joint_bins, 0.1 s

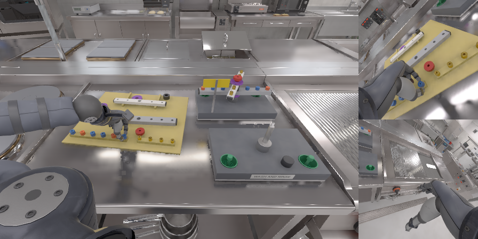R joints 126 69 -81 108 -88 98 -140, 458 -328 350, 0 0 -100, 100 0 0, 96, tips 15 -12 123, 21 106 124, 4 106 125, -13 107 122, -28 104 102. L joints 76 118 -92 130 54 -52 60, 330 528 36, 0 0 -100, -84 -54 0, 9, tips 15 -29 124, 16 -62 125, 6 -43 74, -10 -40 66, -21 -39 60. Torso joints 678. Base. Head 41 39. Camera 114 57 500, 58 51 -64, 66 -75 0

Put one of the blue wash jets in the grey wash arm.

128 128 128 128 128 128 128 255 128 128 128 128 128 128 128 128 128 128 128 128 128 128 128 128 128 128 128 128 128 128 10 128 127 128 128 130 128 128 128 128 128 128 128 128 128 128 128 128 128 128 128 128
